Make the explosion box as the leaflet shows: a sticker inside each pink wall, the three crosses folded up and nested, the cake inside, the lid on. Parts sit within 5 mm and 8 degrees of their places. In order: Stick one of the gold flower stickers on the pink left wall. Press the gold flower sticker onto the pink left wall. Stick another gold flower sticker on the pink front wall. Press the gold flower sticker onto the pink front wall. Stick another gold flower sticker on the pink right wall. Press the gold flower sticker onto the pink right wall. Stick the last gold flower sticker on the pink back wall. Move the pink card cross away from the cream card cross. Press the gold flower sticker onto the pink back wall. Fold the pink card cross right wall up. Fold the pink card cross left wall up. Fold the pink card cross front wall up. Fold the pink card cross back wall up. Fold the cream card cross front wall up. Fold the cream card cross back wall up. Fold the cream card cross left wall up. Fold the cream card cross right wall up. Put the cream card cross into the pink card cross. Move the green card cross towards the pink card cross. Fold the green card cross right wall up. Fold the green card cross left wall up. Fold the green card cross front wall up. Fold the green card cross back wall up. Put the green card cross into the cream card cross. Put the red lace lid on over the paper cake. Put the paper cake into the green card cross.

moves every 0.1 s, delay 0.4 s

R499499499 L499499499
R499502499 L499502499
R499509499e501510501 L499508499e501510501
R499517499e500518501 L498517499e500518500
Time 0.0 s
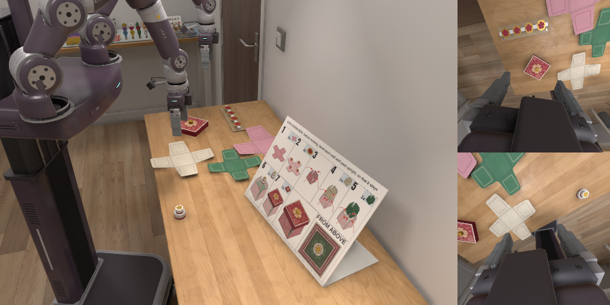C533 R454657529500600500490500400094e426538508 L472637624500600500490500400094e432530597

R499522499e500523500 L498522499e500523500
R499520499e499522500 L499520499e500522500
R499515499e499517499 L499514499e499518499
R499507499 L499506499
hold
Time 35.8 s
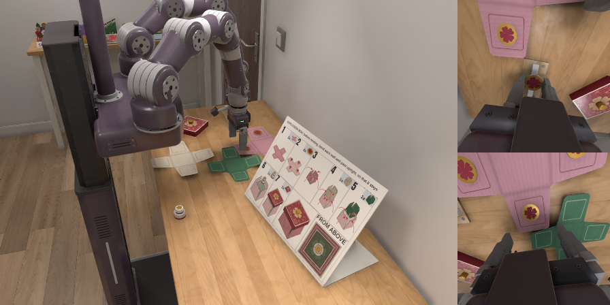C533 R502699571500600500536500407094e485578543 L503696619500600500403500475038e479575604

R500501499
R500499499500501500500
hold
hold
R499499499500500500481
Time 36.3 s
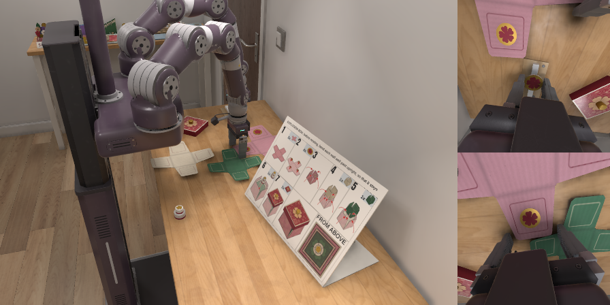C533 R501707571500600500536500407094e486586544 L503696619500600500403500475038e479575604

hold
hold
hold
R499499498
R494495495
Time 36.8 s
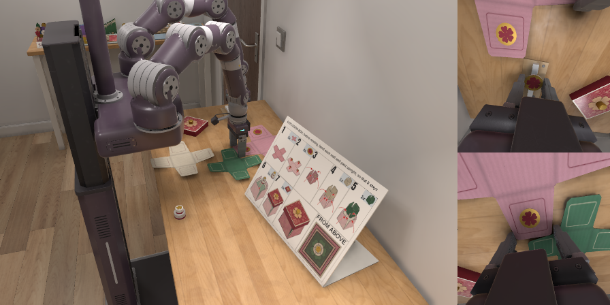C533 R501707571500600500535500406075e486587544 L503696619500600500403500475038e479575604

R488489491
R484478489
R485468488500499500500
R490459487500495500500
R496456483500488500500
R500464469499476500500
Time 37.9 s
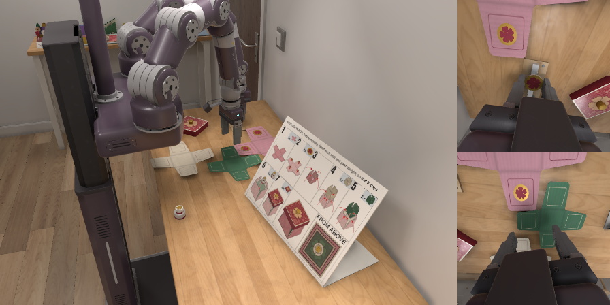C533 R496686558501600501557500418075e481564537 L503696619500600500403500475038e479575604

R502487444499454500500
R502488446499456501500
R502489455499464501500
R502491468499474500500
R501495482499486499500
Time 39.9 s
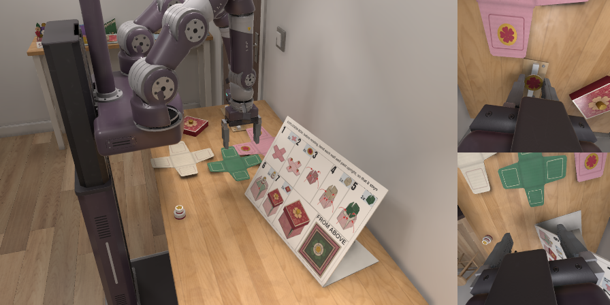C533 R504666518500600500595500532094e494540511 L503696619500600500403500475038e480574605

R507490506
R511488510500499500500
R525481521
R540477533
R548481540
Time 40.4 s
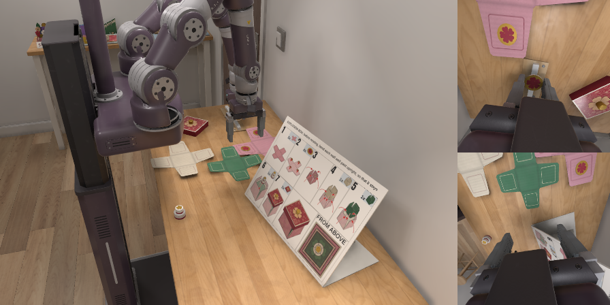C533 R508662522500600500595500532094e491537510 L503696619500600500403500475038e479574605

R549494541501499500500
R547513539
R541532534501499499500
R530550525
R520560516501499499500
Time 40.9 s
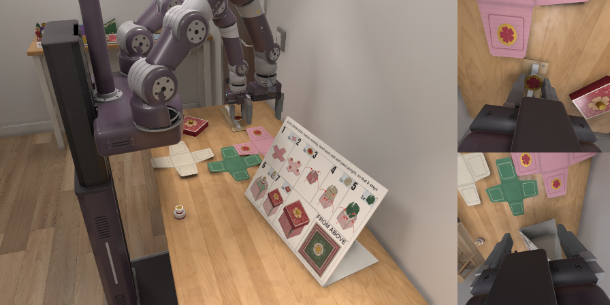C533 R525653537500600500595500533094e491538512 L503696619500600500403500475038e479574605

R511565509
R505563504
R501552501
R500536499501499498500
R499519499
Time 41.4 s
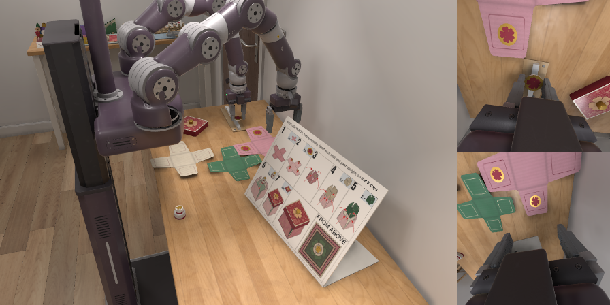C533 R542675551499600500594501534094e504561522 L503696619500600500403500475038e479574605

R499507499
hold
R499500498500500500500
hold
hold
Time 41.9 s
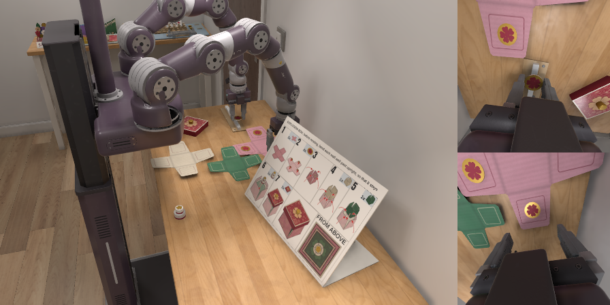C533 R543695552500600500594500535094e509581526 L503696619500600500403500475038e479574605

R500508499
R500518499500501500500
R500524499
R500524499
R500520499
R500513499
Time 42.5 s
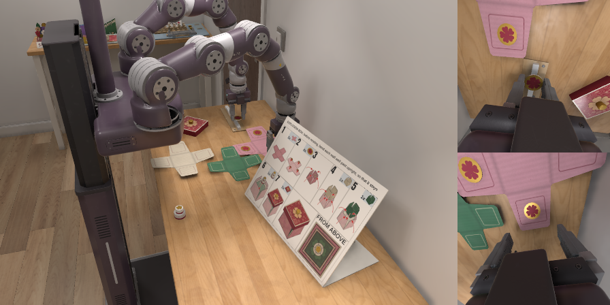C533 R543697551500600500594500535094e509582526 L503696619500600500403500475038e479574605

R499506499
hold
R499499499
hold
R500499499500500500481
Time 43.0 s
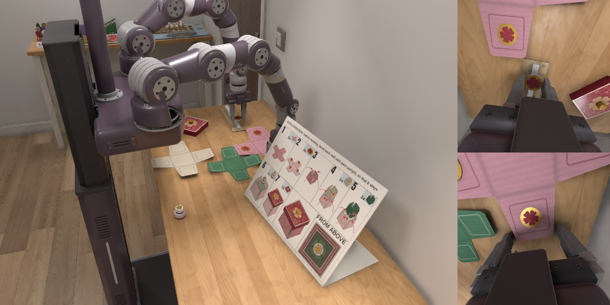C533 R543708551500600500594500535094e510593527 L503696619500600500403500475038e479574605

hold
hold
R499499499501500500494
R499498499 L499499501
R499492499 L497499508
R499484499 L493499517
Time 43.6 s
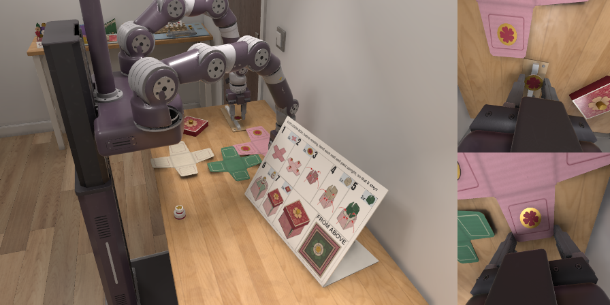C533 R544708551500600500594500535079e510593527 L503696619500600500403500475038e479574605

R497475499 L489498531
R494468499 L486498540
R491461500499500500500 L487499537
R490455500 L490499526
R492448499 L495499513
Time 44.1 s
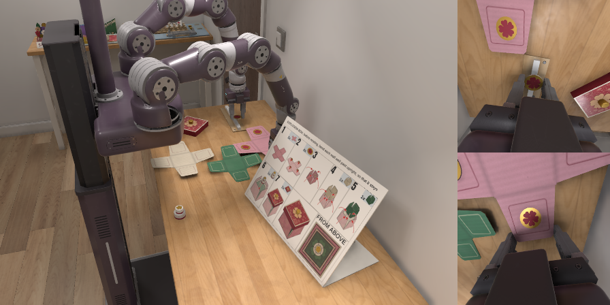C533 R543704551500600501594500535079e510587526 L501696624500600500403500475038e477575609

R494443498
R492441496
R488441495
R476450492
R464463488
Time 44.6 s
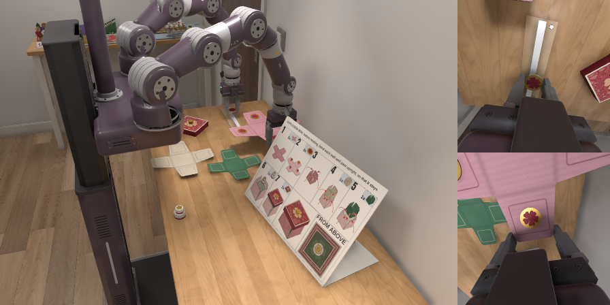C533 R540684552501600500594499535079e506570525 L496696638500600500403500475038e473577617

R452480483
R446492481
R453499483
R466500487
R482500493
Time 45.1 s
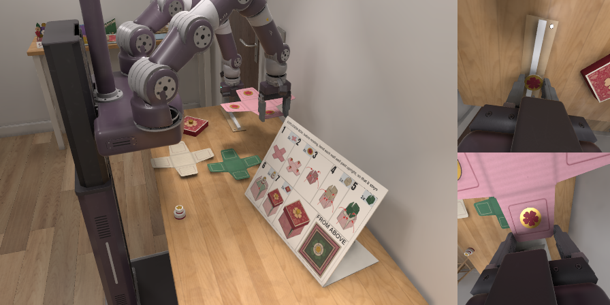C533 R531658549501600501594499535079e495547519 L496696638500600500403500475038e473577617

hold
hold
hold
R499499498
B497496499
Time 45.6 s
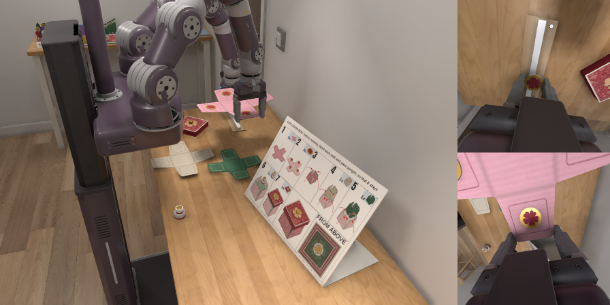C533 R511656542501600500594499535079e486538518 L496696638500600500403500475038e473577616

B493490498
B487482496
B481474494
B475466492
B471460490
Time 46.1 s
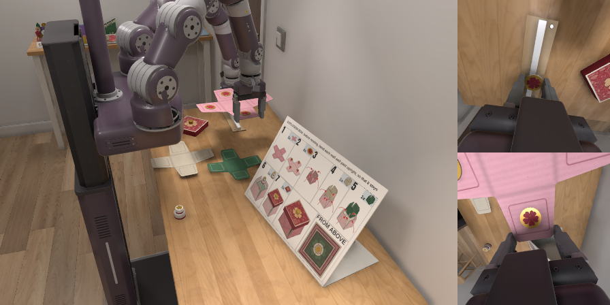C533 R511656542500600500594500534079e485538517 L496696638500600500403500475038e473577616

B467455489
B464450488
B461447487
B458444486
B457442486
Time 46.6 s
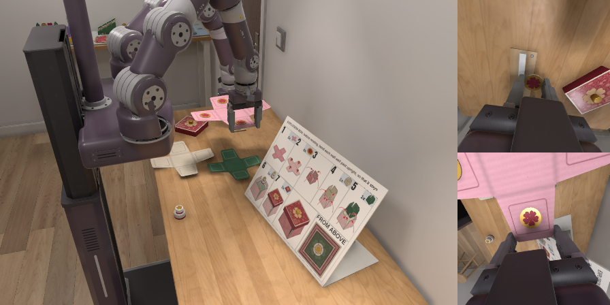C533 R505656519500600500595500532079e478538492 L493696616500600500403500477038e468576591

B457441486
B457441486
B458443486
B460446486
B462449487
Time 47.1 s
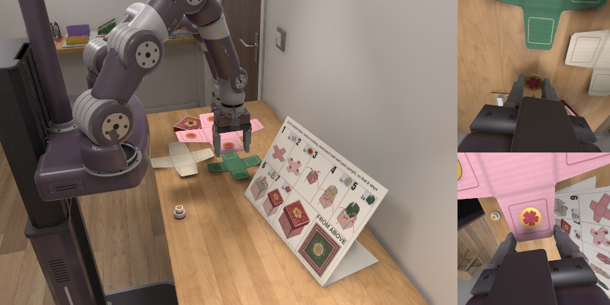C533 R495656486500600500596500528079e468538463 L487696582500600500402500482038e462577562

B466454489
B470459491
B475466492
L500500501 B480472493
B485480495
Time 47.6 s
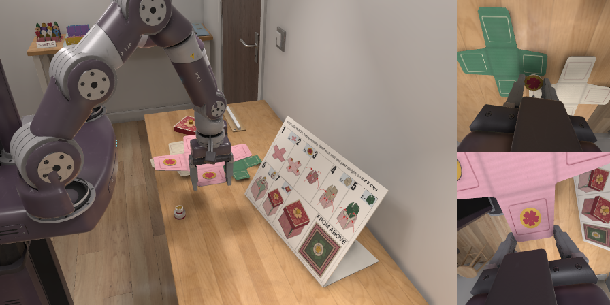C533 R482656448500600500597500523079e453538426 L479696545500600500401500486038e453577526

B491487497
hold
hold
hold
hold
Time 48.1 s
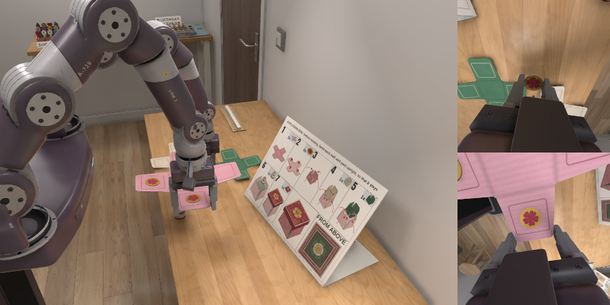C533 R473656426500600500598500520079e444538406 L473696523500600501401500489038e446577506

hold
hold
hold
hold
R499501499500501500500
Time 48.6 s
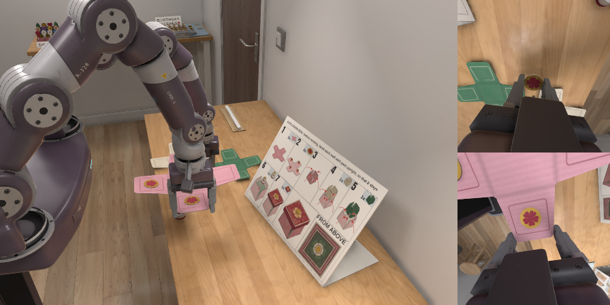C533 R473657425500600500598500520079e444538404 L473696522500600500401500489038e446577504

R496512495500508500500
R492525490500517500500
R488542484500528500500
R486553480500536500500
R485559479501538499500
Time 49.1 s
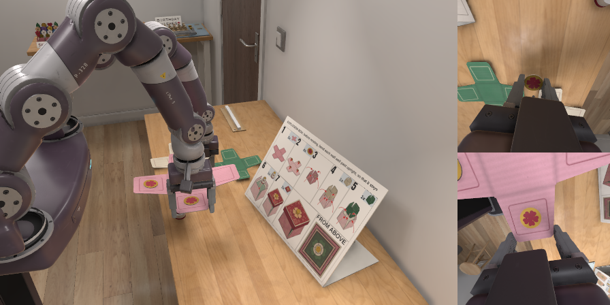C533 R472657425500600500598500520079e444538404 L472696522500600500401500489038e446577504

R486558481500534499500
R490553487500523499500
R494547493500512499500
R498541497
R499537499
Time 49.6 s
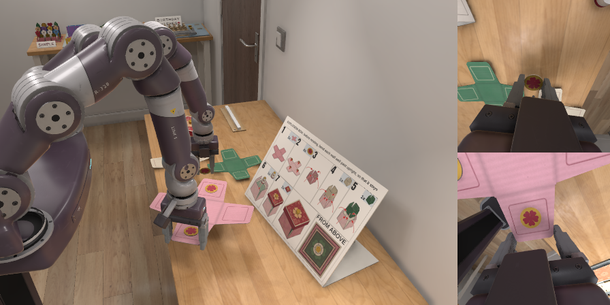C533 R467679417499600500595501470079e454553408 L472696522500600500401500489038e446577504

R500527499
R499516499
R499506499
hold
hold
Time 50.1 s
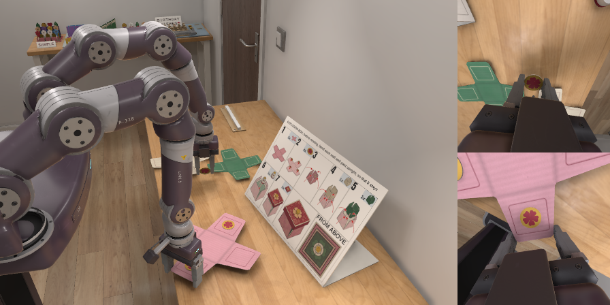C533 R464705414499600499586500449079e463578413 L472696522500600500401500489038e446577504

R499500499500501500515
Re505500501
hold
hold
hold
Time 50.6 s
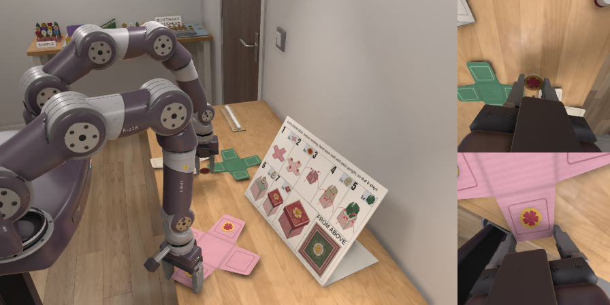C533 R464708414500600500586500449079e463580413 L472696522500600500401500489038e446577504

hold
R499487499 L502498488500492500500
R499476497 L506498475500482500500
R494468488 L511498460500470500500
R488467475 L515499450500462500500
R481472461 L516499444500457500500
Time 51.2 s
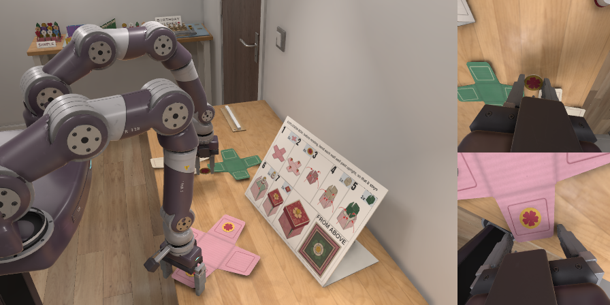C533 R464708414500600500586500449094e464580413 L472696522500600500401500489038e446577504

R477479453 L516499442500456500500
R479485458 L516498442499456499500
R484489469 L516498442499457499500
R490494483 L516499443499456500500
L517499444499456500500
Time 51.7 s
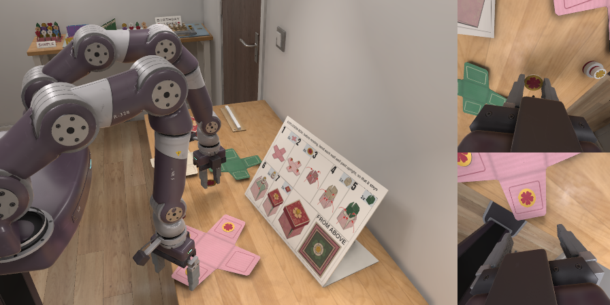C533 R460694405500600500586500449094e462566406 L479696502499600501420500440038e451575490

L517499444499456499500
L516499443499456499500
L516499443499457500500
L517498443499457500500
L517499443499456499500
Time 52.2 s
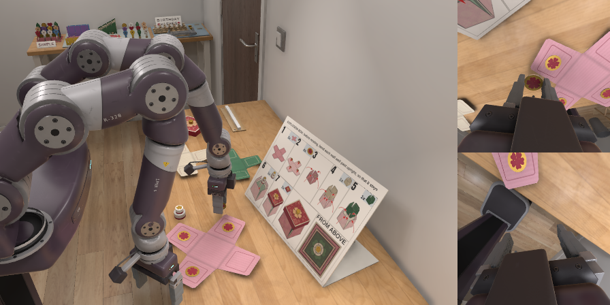C533 R454689392500600500586500449094e464562395 L488695472499600501487501401038e456576469

L516499445499458499500
L512499455499466499500
L509499468499476500500
L505499484499487500500
L501499494499495499500
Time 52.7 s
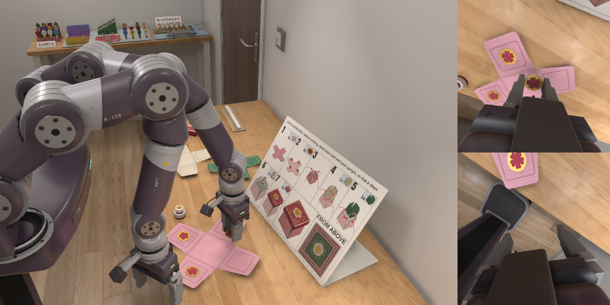C533 R454689391500600500586500449094e464562396 L498695440500600501567501425038e457583447

hold
hold
hold
hold
hold
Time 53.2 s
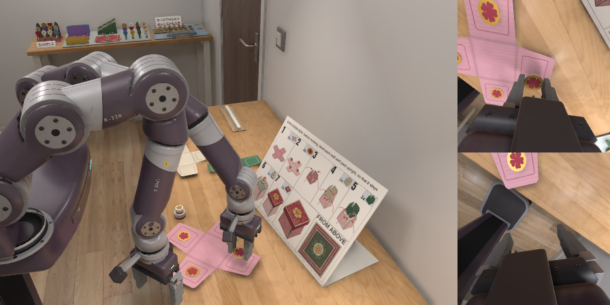C533 R454689391500600500586500449094e464562396 L501695429500600500586500449038e456586442

R499500501 L499499502
hold
hold
hold
L501512504500499500500
L502524507500498501500
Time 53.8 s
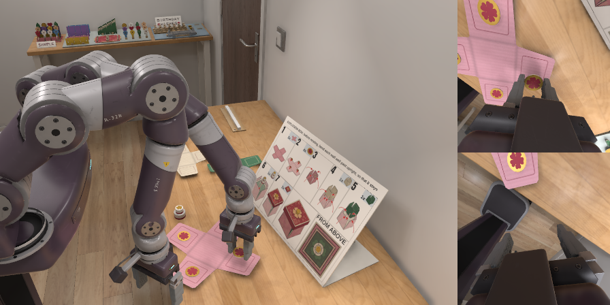C533 R454689392500600500586500449094e464562396 L501695429500600500586500449038e456586442

L501528506
L500522503
L499513501500500499500
hold
L499499500
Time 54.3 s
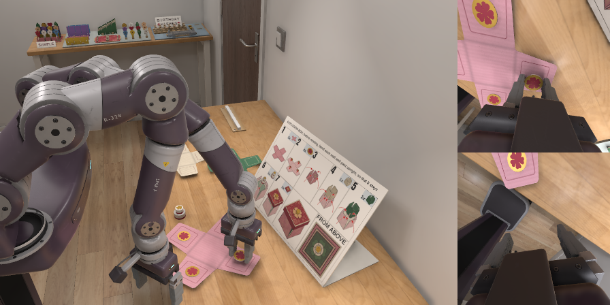C533 R454689392500600500586500449094e464563396 L502701431499600500587501450038e457591443

hold
L499499501500500500515
hold
hold
L499499500
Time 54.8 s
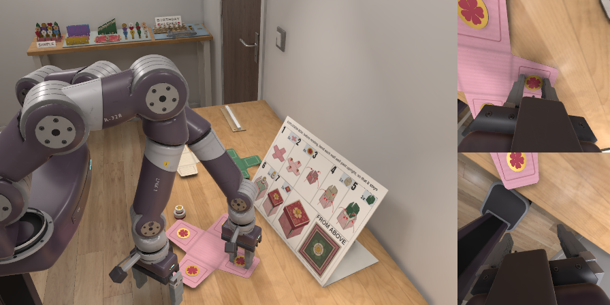C533 R454689392500600500586500449094e464563396 L502706431500600500587500450038e458597443

L499498500
L500492500
L503487498
L512489492
L520497487
L516505490
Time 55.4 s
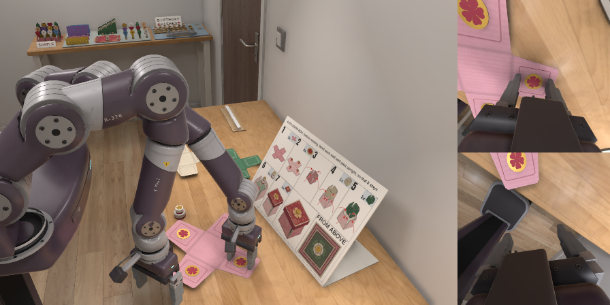C533 R454689392500600500586500449094e464563396 L502706431499600500587501450053e458597443

L506510496
L499511500
L498509501
hold
hold
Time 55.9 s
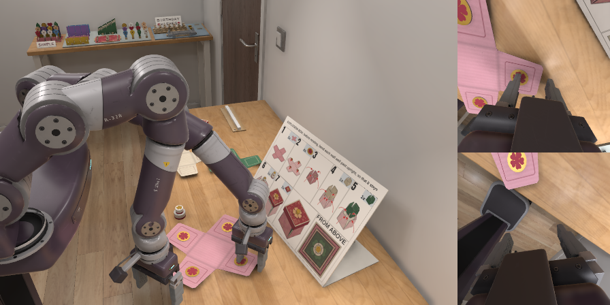C533 R454689392500600500586500449094e464563396 L509704427499600500587501450053e458602442

L499504501
hold
L499503501
L499494501
L499484501
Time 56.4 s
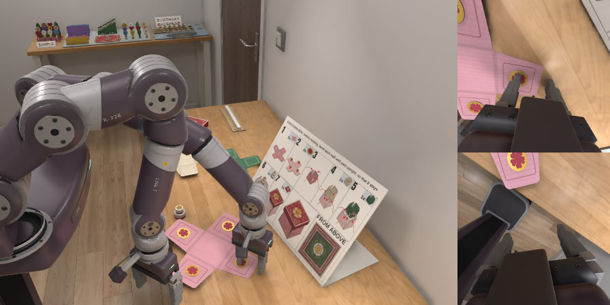C533 R454689392500600500586500449094e464563396 L509706427499600500587501450053e458605442

L500476500
L498476500
L498484500
L498493501
hold
hold
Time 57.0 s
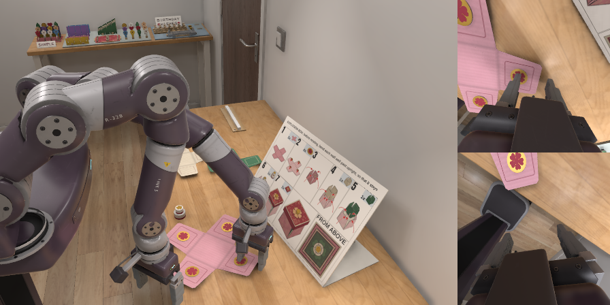C533 R454689392500600500586500449094e464563396 L509701428499600500587500450053e458599442

R500501501500508500500 L496499507500508500540
R501503503500518500500 L493498515500518500540
R501505505500529500500 L489497525500530500527
R502507506500538500500 L486497532500538500500
R503508506500543500500 L484496535500543500500
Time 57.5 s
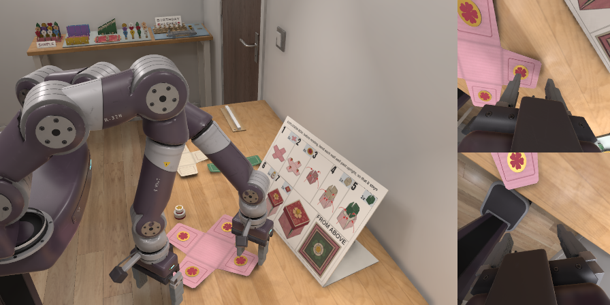C533 R454689392500600500586500449094e464563396 L509697428499600500587500450053e458595442

R503508506500543500500 L484496536500544500500
R503508506500543499500 L484496536500544500500
R502508506500543499500 L484497536501544500500
R503507506500543500500 L484497535501544500500
R503507505500542500500 L485496534501542501500
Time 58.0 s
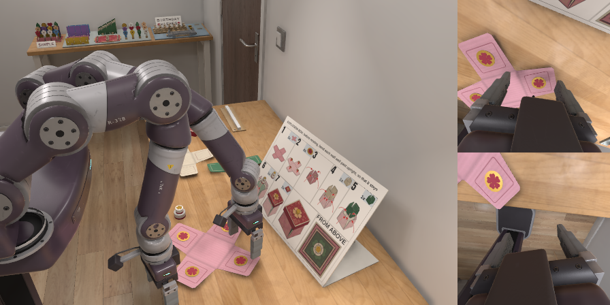C533 R455693394500600500547500412094e465566397 L503696440500600500548500412094e458587449

R503506504500534500500 L487497528501534501500
R501504503500524500500 L491498519501524500500
R500502502500513500500 L495498510500513500500
L497499504500505500500
L499499501
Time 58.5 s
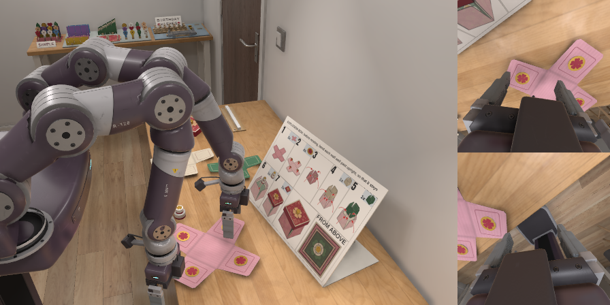C533 R457698397500600500465500406094e466571401 L495695460500600500466500406094e457579462

hold
hold
hold
hold
R494509499500500499500 L498513499
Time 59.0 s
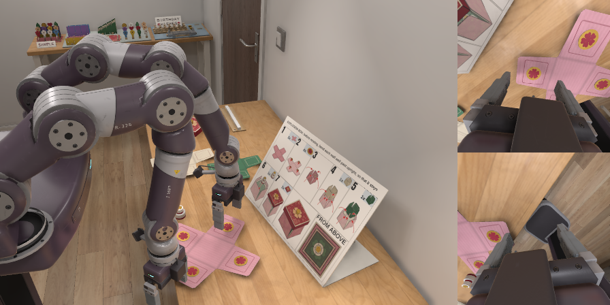C533 R457699398500600500451500413094e466571401 L493695464500600500451500413094e457578464

R491519499 L497527499
R494521501 L497531499
R498516502 L498524500
R500509502 L499514500
R499504502 L499506500
R501501504 L499503500
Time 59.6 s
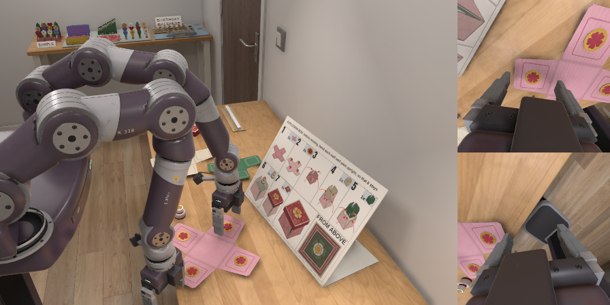C533 R455705398500600500451500413094e467578403 L493703464500600500451500413094e458586463

R503499505 L499503500501500500500
R503495505
R502491504
R503484506
R505479508
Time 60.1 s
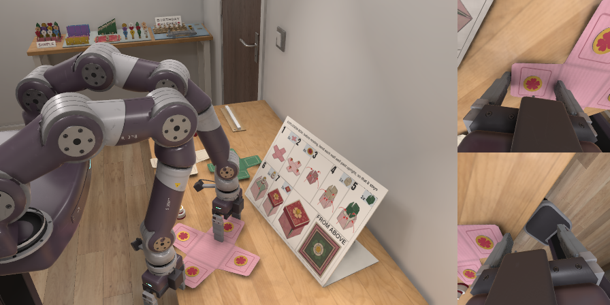C533 R456707399500600500451500413094e467581404 L493707464500600499451499413094e459589464

R508474513
R511472519
R515474525
R517479529
R520487534
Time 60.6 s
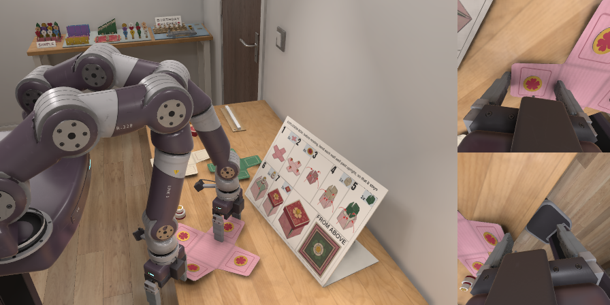C533 R457700402500600500450500413092e465574405 L493707464499600500450499413094e459589464

R519494535
R519503533
R517511530
R514517526
R512520521 L498500500
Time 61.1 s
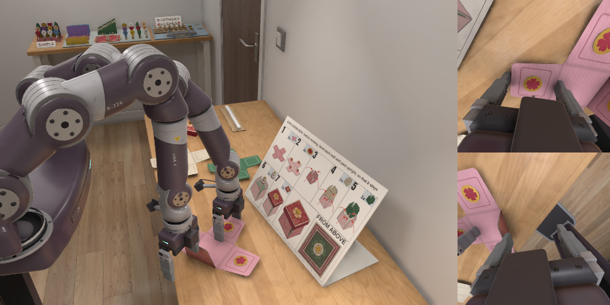C533 R465690416500600500451500413094e458563410 L493707464499600499450499413094e459589464

R508519515 L499490501
R505517510 L501478505
R503518507 L509474516
R502519505500500499500 L514479525
R501513503 L510489520
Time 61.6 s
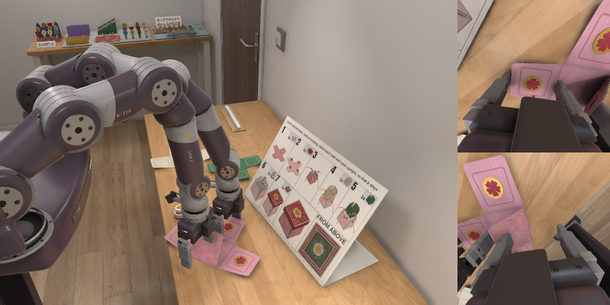C533 R473698430500600500451500413094e458571418 L493707464499600500451499413094e459589464

L504496508
hold
hold
hold
hold
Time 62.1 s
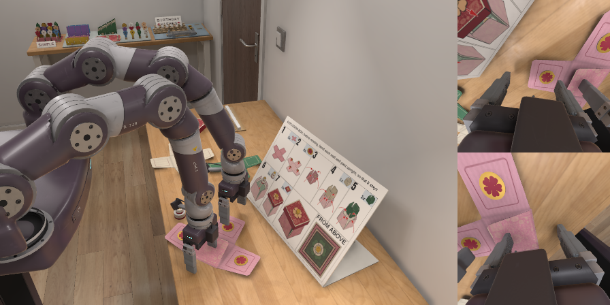C533 R475706433500600500451500413093e459581420 L497698472500600500451500413094e458583468

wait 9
L499499499
hold
hold
L499499499
hold
R498497498 L498499496500500500460
R494484491 L490499484500500500460
